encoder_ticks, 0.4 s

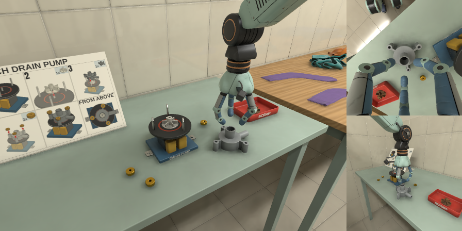R joints -12 13 102 -3 54 -33, 441 95 104, -1 0 -100, 69 72 -1, 46, tips 0 -31 147, 27 16 146, -27 15 146. Torso joints 155. Camera -51 311 422, 86 -6 -51, -10 -99 -5
1908,2197,3206,2014,2667,1678,46,0,-31,147,27,16,146,-27,15,146,155

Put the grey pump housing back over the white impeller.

1908,2216,3219,2011,2636,1684,46,0,-30,147,27,16,146,-26,15,147,155
